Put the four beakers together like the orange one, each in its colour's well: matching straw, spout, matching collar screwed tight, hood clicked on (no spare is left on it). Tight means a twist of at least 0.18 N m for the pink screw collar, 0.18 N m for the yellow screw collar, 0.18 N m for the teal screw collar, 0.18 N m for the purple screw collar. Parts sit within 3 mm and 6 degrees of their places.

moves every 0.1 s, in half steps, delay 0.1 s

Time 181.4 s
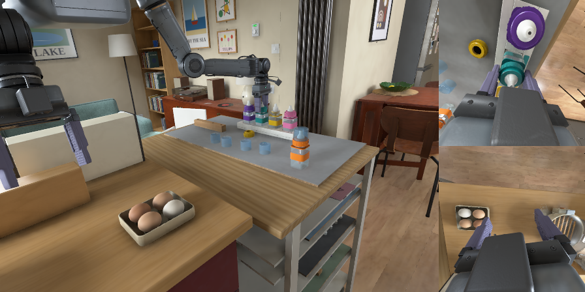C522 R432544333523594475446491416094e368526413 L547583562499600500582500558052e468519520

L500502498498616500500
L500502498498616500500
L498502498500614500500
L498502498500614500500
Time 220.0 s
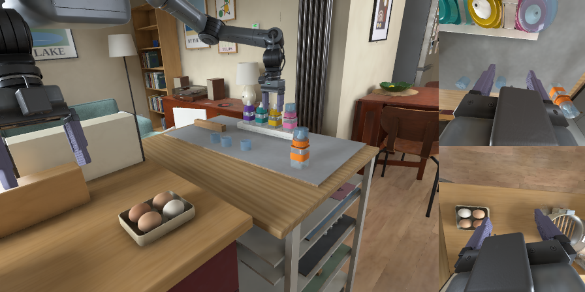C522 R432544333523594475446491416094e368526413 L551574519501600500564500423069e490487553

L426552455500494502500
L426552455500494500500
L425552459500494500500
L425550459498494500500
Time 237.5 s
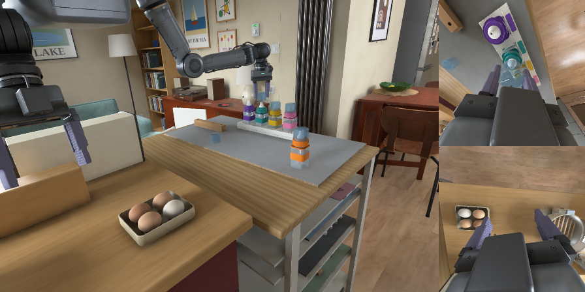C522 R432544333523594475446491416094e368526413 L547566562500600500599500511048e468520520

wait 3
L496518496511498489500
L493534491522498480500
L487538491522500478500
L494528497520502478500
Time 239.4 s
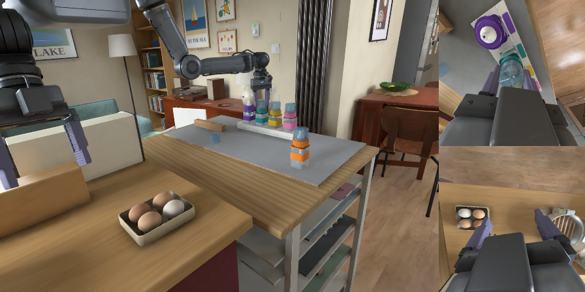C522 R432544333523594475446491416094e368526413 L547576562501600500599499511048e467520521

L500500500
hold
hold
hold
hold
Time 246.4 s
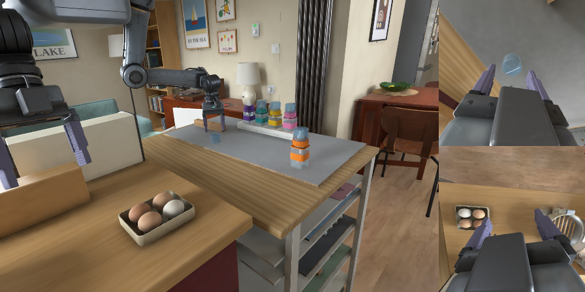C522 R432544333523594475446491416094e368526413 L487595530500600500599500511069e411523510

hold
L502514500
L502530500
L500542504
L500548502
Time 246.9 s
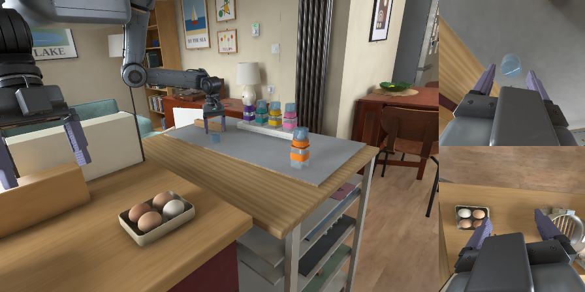C522 R432544333523594475446491416094e368526413 L488599530500600500599500511069e409521519

L498536500
L498520500
hold
L500502500
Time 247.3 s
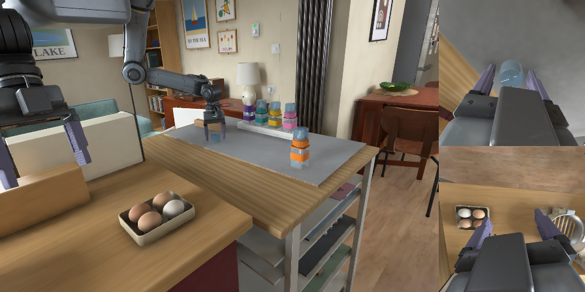C522 R432544333523594475446491416094e368526413 L487606530500600500599500511069e408520523

hold
L502500500500500500469
hold
hold
hold
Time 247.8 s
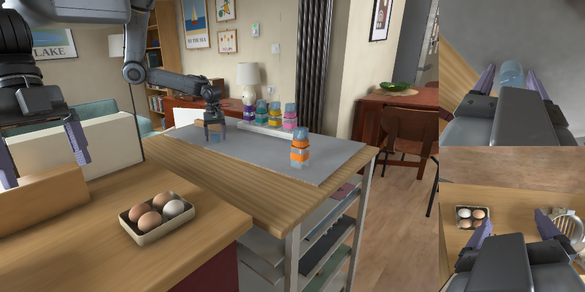C522 R432544333523594475446491416094e368526413 L487607530500600500599500511069e408520523

hold
hold
hold
hold
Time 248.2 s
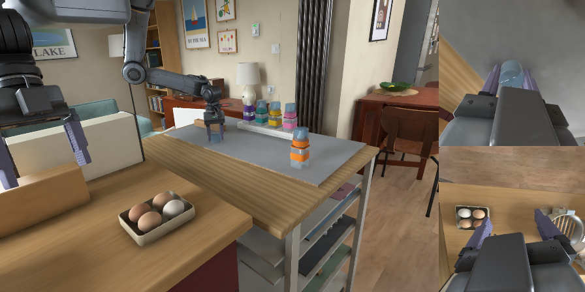C522 R432544333523594475446491416094e368526413 L487606530500600500599500511048e408520523

L504492504
L511476511
L526462526
L546450546
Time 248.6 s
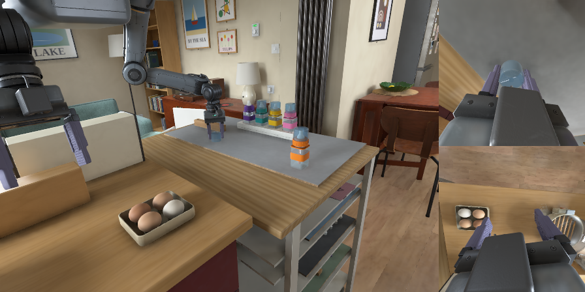C522 R432544333523594475446491416094e368526413 L489603532500600500599500511048e412522520

L561440562e613534430
L566438566e639526412
L562442564e638510424
L561440562e614496458
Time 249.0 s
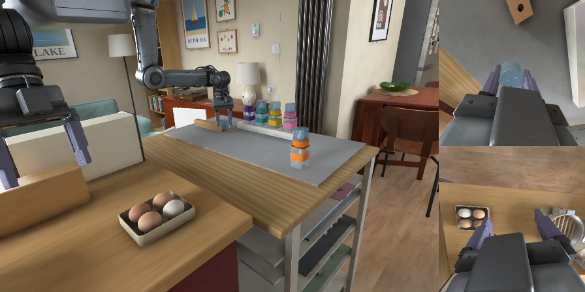C522 R432544333523594475446491416094e368526413 L502590545501600500599499511048e439527503

L560438566e591490494
L564438568e585486520
L564438568e583482536
L564436566e578476545
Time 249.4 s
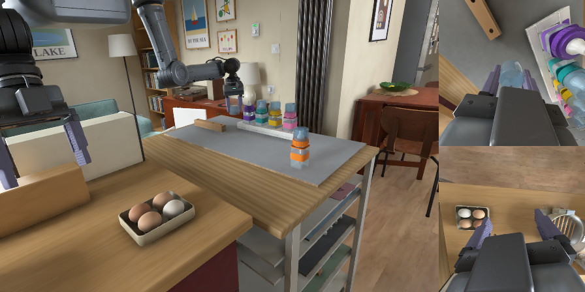C522 R432544333523594475446491416094e368526413 L516577560500600500599500511048e459524505

L564438566
L564442566500500500500
L551466553
L531502531
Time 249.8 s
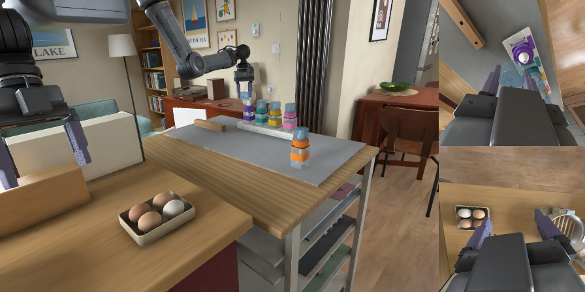C522 R432544333523594475446491416094e368526413 L530564574500600500599500511048e472518518

L511522513
L504514504
hold
hold
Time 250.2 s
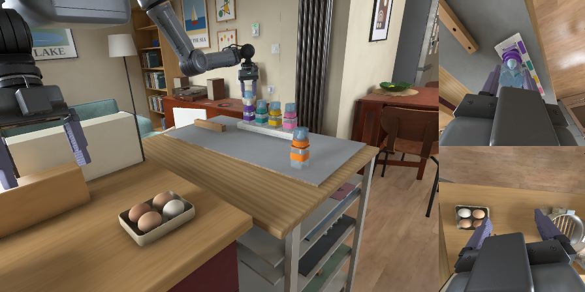C522 R432544333523594475446491416094e368526413 L533566577500600500599500511048e471517523

hold
hold
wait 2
L494518495511500489500
L489536491522500480500
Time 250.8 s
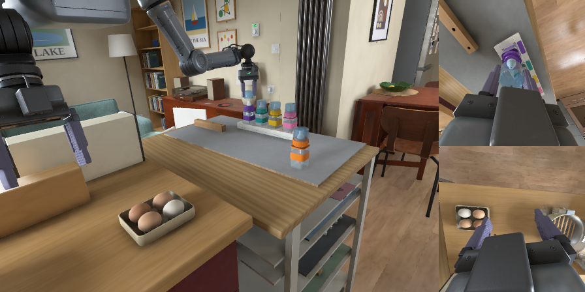C522 R433544333523594475446491416094e368526413 L533567577503600504599496511048e468519522

L485540491522500478500
L494530495520500478500
L502518500511500485500
L502514500
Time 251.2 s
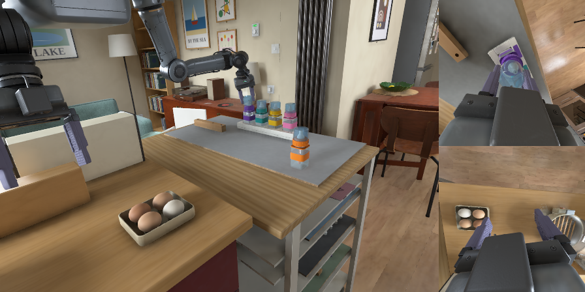C522 R432544333523594475446491416094e368526413 L531574576517597517598481509048e446523529

L508506505
L507502509
L507502509495500506500
L505502507489500513500
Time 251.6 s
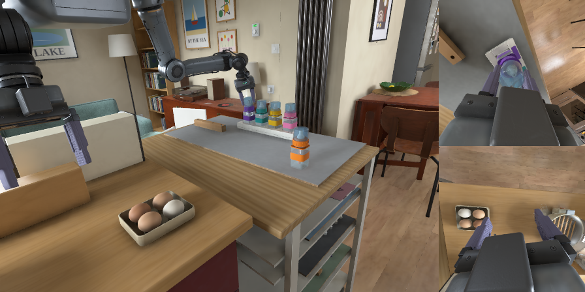C522 R432544333523594475446491416094e368526413 L533575577516597516598482510048e449522530

L504504504484500517500
L502504502484500517500
L500506500485500515500
L498504500487500513500e545482510
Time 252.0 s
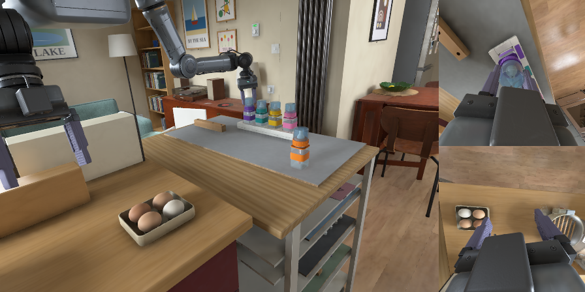C522 R432544333523594475446491416094e368526413 L533576577504600503599496511048e462519528

L498504500493500509500
L500500500498500504500
hold
hold
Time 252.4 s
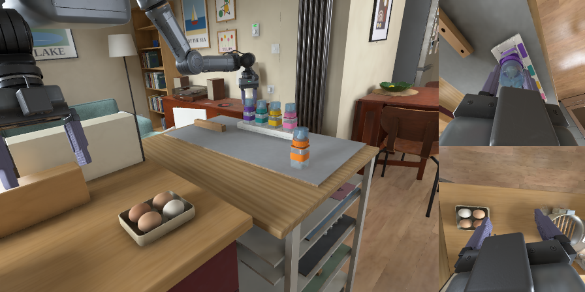C522 R432544333523594475446491416094e368526413 L533576577500600500599500511048e466518530

L496510500
L494520497
L491526493
L489534491
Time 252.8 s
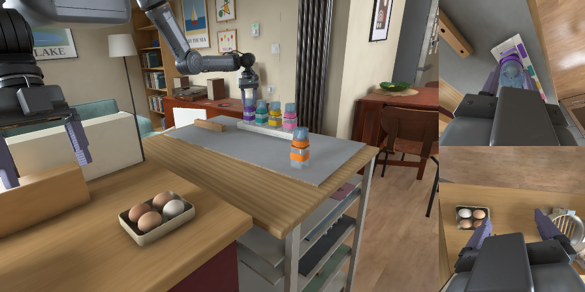C522 R433544333523594475446491416094e368526413 L533577577500600500599500511048e465518530

hold
hold
L493522493
L494510495
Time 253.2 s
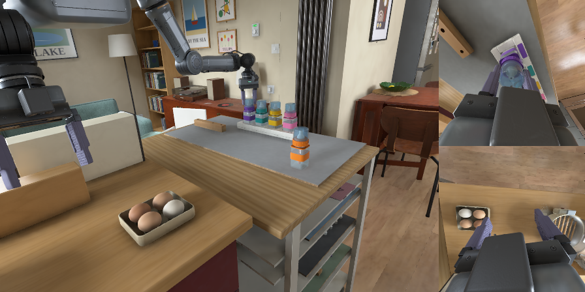C522 R433545333523594475446491416094e368526413 L533577577500600500599500511048e465518530

L496498498
L498488500
L500486500
hold
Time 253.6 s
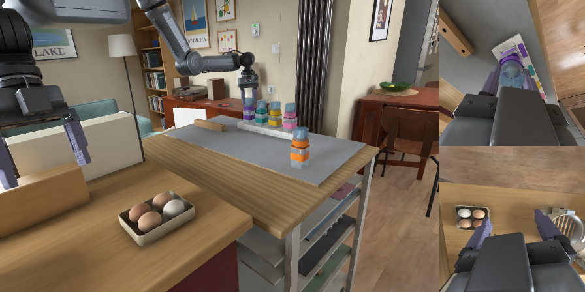C522 R432544333523594475446491416094e368526413 L533575577500600500599500511048e467518528

hold
L500500500
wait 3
L500508500
L500516500500500500514
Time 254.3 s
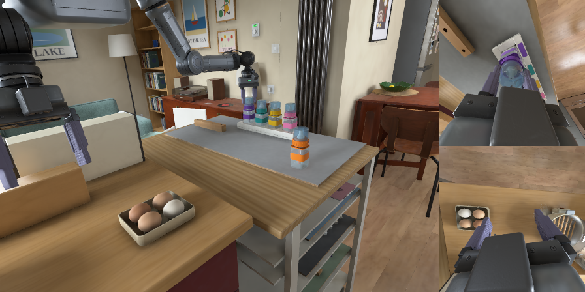C522 R432544333523594475446491416094e368526413 L533575577500600500599500511048e466518529

L500512500
hold
hold
hold
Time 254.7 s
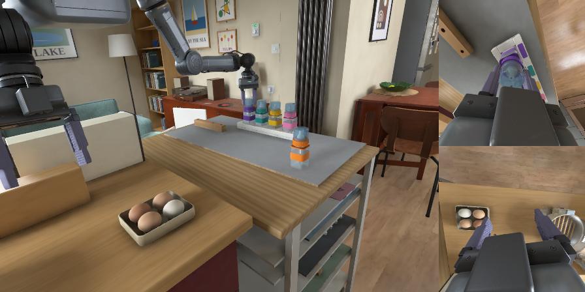C522 R432544333523594475446491416094e368526413 L533577577500600500599500511050e466518530

hold
L500496500
L500480500
L500462500500500498532
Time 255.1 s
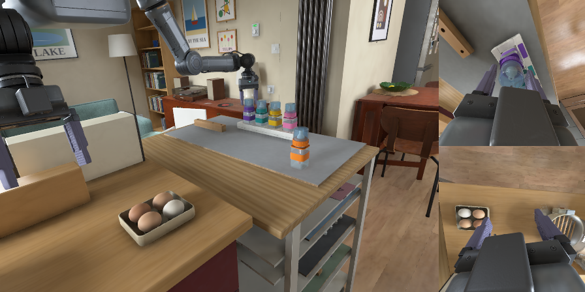C522 R432544333523594475446491416094e368526413 L533576577500600500599500511062e466518528

L494446495507500491500
L483438486514500483500
L461456470518500478500
L446476459520500476500
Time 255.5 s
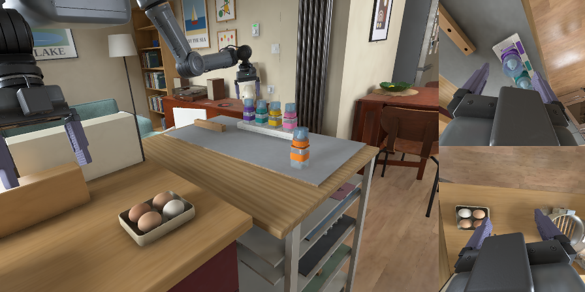C522 R432544333523594475446491416094e368526413 L531566576508600505599492511094e467520519

L447490463516500479500
L464494475511500485500
L483496488
hold
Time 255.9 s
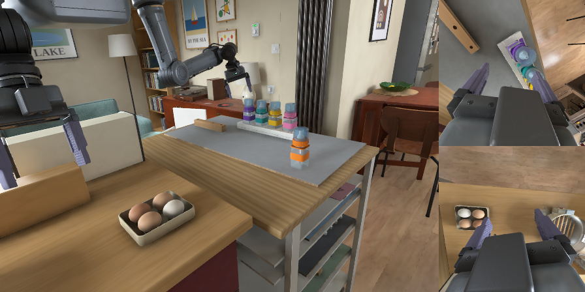C522 R432544333523594475446491416094e368526413 L521562568523596518596475509094e449526506

L502500498
hold
hold
hold
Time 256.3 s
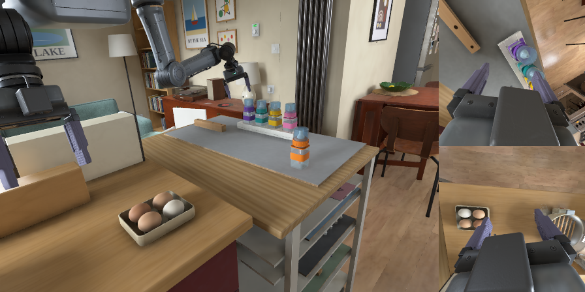C522 R432544333523594475446491416094e368526413 L521562568523596518596475509094e449526506

hold
hold
hold
hold
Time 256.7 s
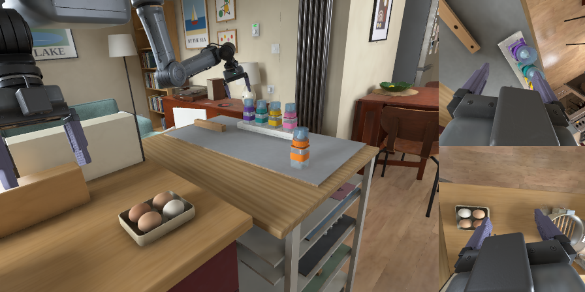C522 R432544333523594475446491416094e368526413 L521562568523596518596475509094e449526506

hold
hold
hold
hold
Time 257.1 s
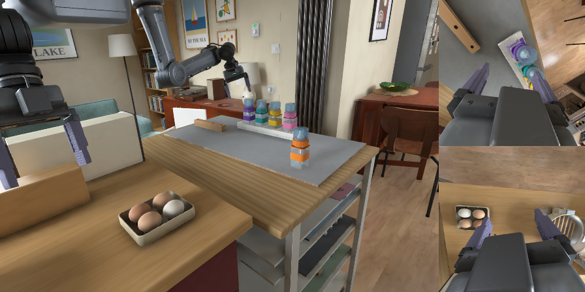C522 R432544333523594475446491416094e368526413 L521562568523596518596475509094e449526506

done
